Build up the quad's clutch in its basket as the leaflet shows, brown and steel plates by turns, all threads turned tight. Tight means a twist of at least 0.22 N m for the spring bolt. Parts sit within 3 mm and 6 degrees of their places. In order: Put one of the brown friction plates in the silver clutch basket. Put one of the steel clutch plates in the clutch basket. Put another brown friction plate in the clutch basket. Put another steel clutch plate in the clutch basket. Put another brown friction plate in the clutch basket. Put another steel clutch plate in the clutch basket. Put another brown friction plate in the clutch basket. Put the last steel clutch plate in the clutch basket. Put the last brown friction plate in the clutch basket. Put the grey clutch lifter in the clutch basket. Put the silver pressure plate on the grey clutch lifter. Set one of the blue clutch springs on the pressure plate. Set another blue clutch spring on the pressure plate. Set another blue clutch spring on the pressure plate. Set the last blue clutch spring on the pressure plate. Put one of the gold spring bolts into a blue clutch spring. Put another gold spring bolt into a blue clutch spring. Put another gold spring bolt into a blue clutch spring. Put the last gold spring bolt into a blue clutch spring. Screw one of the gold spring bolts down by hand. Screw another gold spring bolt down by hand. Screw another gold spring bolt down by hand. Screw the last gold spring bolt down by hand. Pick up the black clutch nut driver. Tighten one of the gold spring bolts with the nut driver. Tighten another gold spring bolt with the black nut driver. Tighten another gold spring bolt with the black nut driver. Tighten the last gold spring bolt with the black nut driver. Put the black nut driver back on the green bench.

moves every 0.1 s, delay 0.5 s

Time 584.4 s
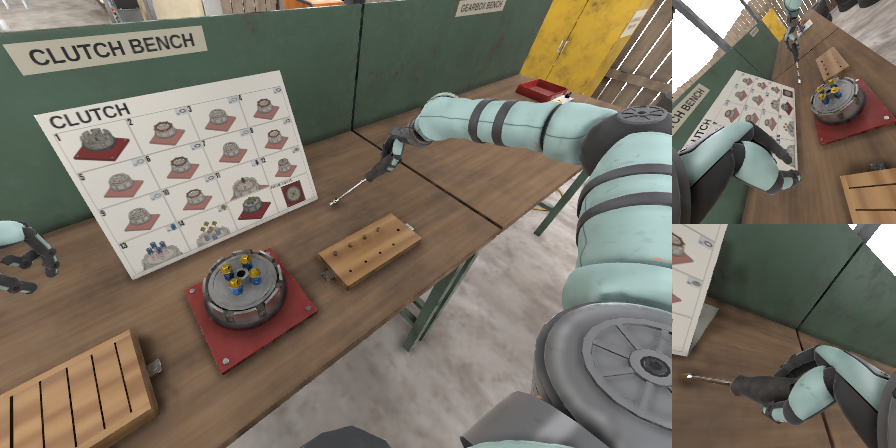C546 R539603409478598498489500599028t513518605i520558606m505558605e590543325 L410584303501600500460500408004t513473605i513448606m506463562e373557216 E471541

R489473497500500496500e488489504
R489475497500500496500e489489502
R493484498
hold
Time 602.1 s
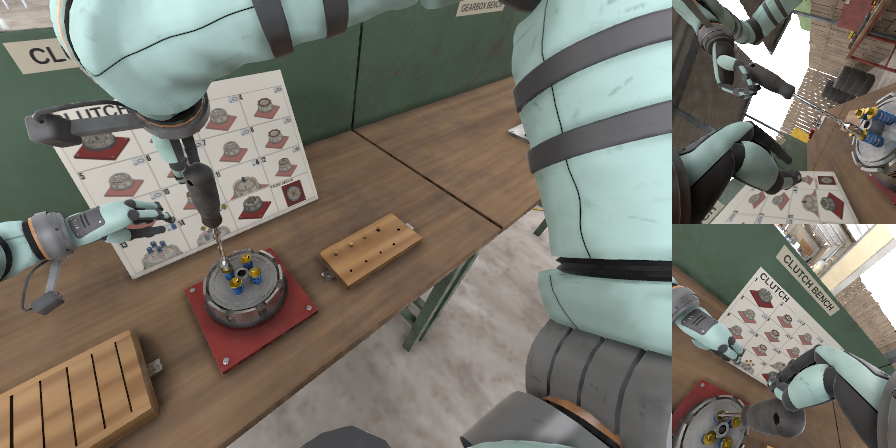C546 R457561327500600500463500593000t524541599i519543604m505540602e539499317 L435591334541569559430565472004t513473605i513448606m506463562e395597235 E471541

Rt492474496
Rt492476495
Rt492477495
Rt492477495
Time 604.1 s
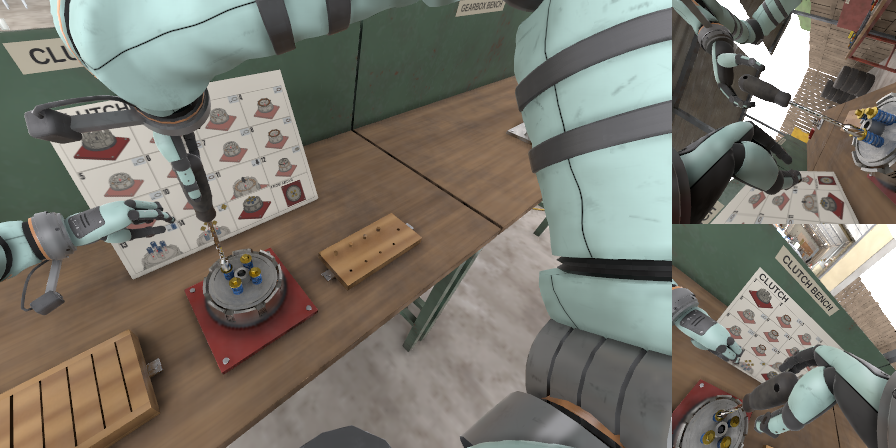C546 R457560328500600500463500593060t512503605i520576605m506576605e539499317 L435591334541569559429565472004t513473605i513448606m506463562e395597235 E471541

hold
hold
hold
hold
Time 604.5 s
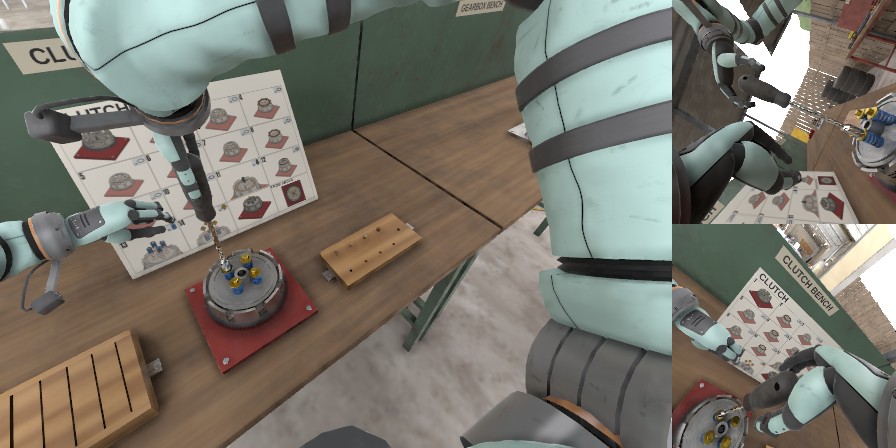C546 R458560328500600500463500593060t512503605i520576606m506576605e539499317 L435591334541569559429565472004t513473605i513448606m506463562e395597235 E471541

hold
hold
R501499499500499500500
R501499499500494500500
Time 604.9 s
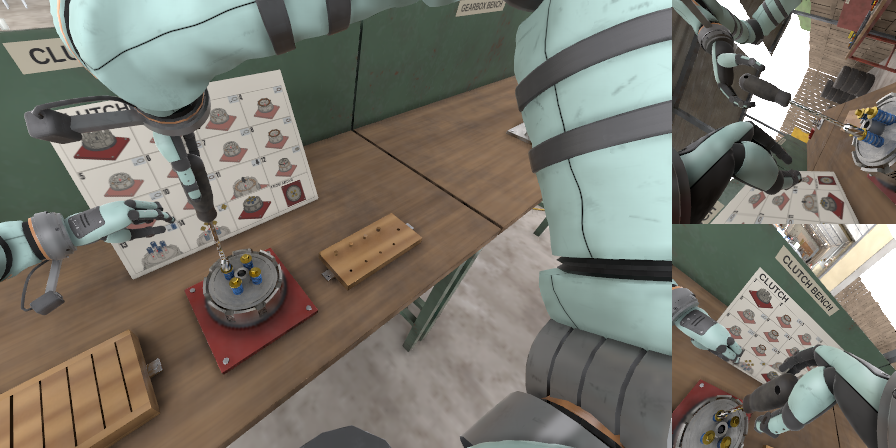C546 R458560328500600500463500593060t512503605i520576605m506576605e539499317 L435591334541569559429565472004t513473605i513448606m506463562e395597235 E471541

R501498499500490500500
R501498500500486500500
R502499500500483501500
R502499499500482501500
R501498499500482500500
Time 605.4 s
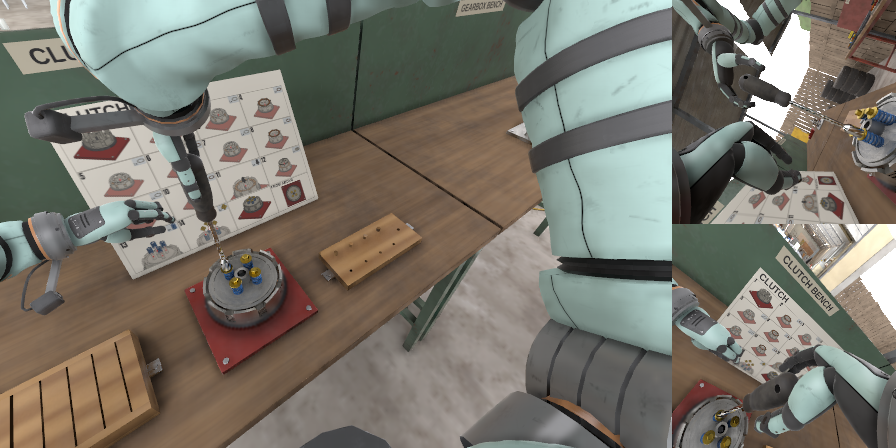C546 R457560328500600500462500592060t512503605i520576606m506576605e539499317 L435591334541569559429565472004t513473605i513448606m506463562e395597235 E471541

R501498499500483500500
R501499499500484500500
R501499499500486500500
R501499499500489500500
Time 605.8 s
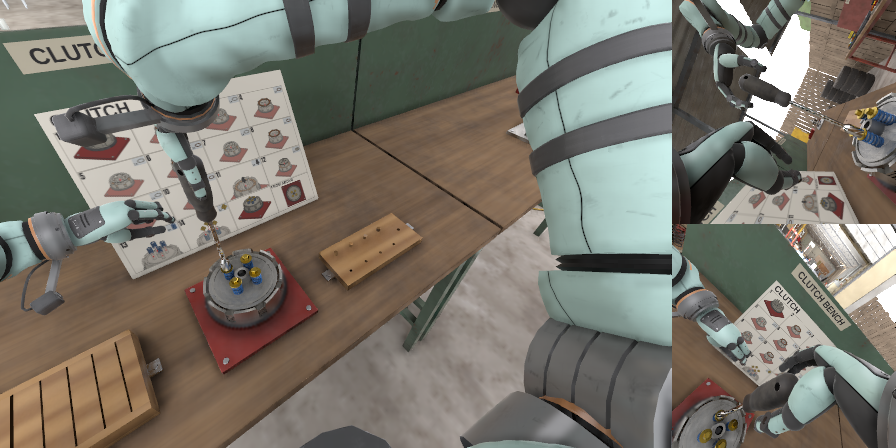C546 R457560328500600500444500583060t512503605i520576606m506576605e544503321 L435591334541569559430565472004t513473605i513448606m506463562e395597235 E471541

hold
hold
R500498499t500501500m500499500
Rt500505500i500496500m500495500
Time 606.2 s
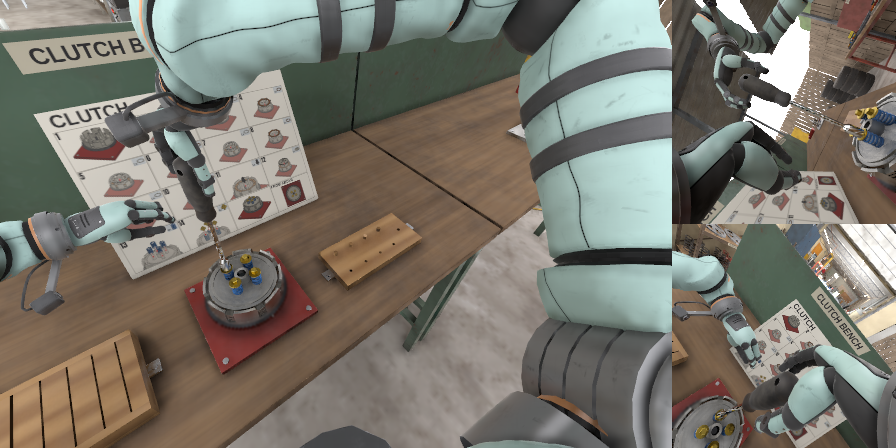C546 R457560327500600500424500565060t512503605i520576606m506576605e549509325 L435591334541569559429565472004t513473605i513448606m506463562e395597235 E471541

hold
Ri500496500m500495500
Rt500504500i500496500m500495500
Rt500504500i500495500m500495500
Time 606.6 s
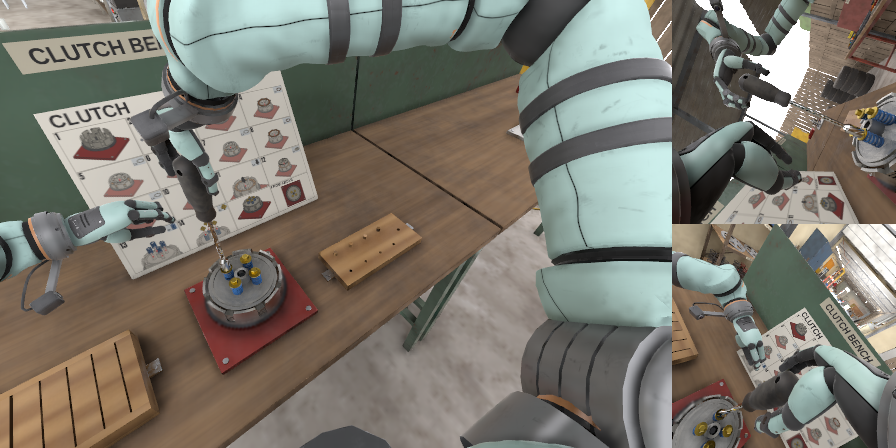C546 R458560327500600500418500557060t512503605i520576606m506576605e551511326 L435591334541569559429565472004t513473605i513448606m506463562e395597235 E471541

Rt500504500i500495500m500495500
Rt500504500i500495500m500495500
Rt500504500i500495500m500495500
Rt500504500i500495500m500495500
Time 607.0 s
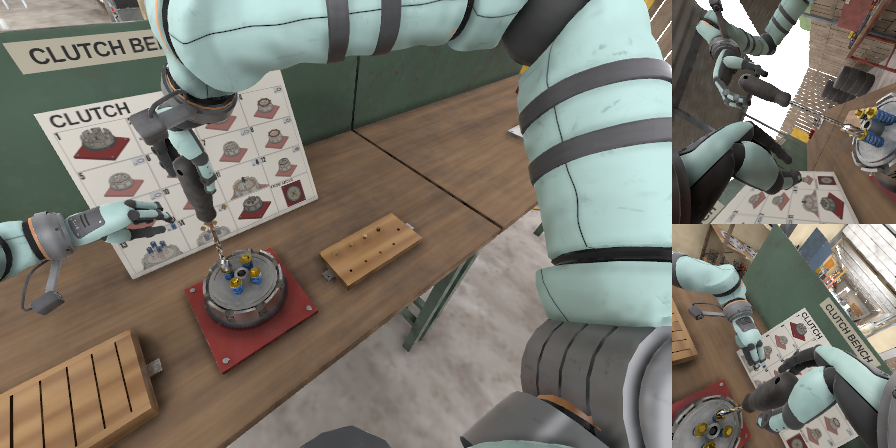C546 R457560328500600500418500557052t512507605i520572605m506571605e551511326 L435591334541569559429565472004t513473605i513448606m506463562e395597235 E471541

Rt500504500i500494500m500495500
Rt500504500i500494500m500495500
Rt500504500i500494500m500495500
Rt500505500i500494500m500495500
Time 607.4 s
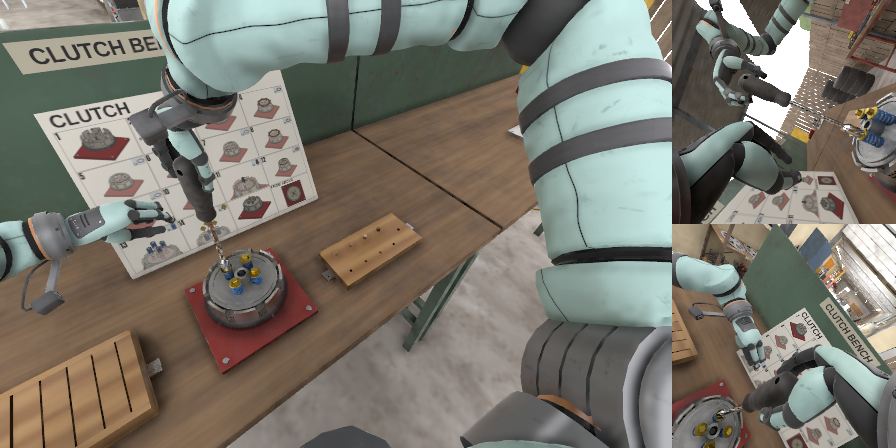C546 R457560328500600500418500557042t512511605i520567606m506565605e550511326 L435591334541569559429565472004t513473605i513448606m506463562e395597235 E471541

Rt501500500i500494500m499500500
Rt501509498i499495498m500496498
Rt502523494i498491497m499491496
Rt503530490i498488495m500487495
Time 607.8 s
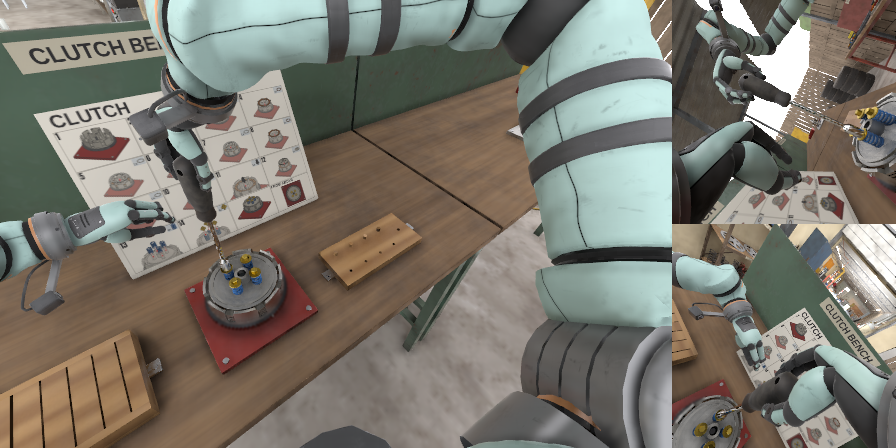C546 R457560328500600500418500557031t512516605i520560606m506559605e550511326 L435591334541569559429565472004t513473605i513448606m506463562e395597235 E471541

Rt502524493i498489496m500490496
Rt502524493i498487496m500489496
Rm499488496
Rt502525492i498486496
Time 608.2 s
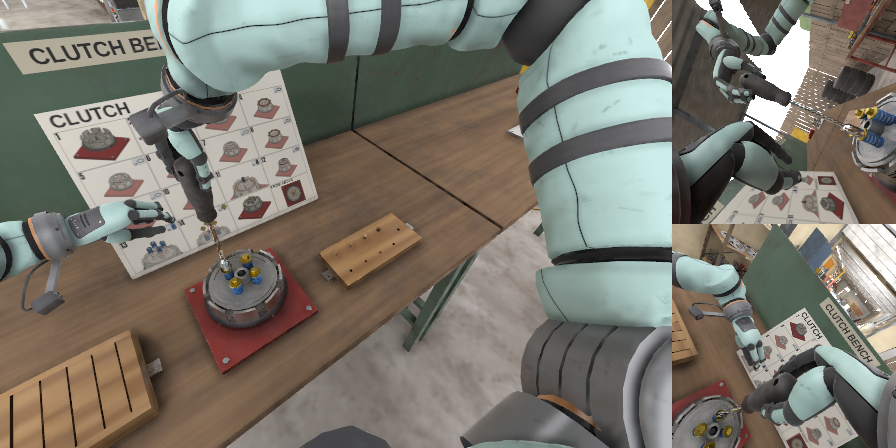C546 R457560328500600500418500557028t513515605i521556606m505557605e550511326 L435591334541569559429565472004t513473605i513448606m506463562e395597235 E471541

Rt503526492
Rt503527491m500487495
R501499499500502500500t503528491i498485496
R501499499500506500500t503528490i498485495
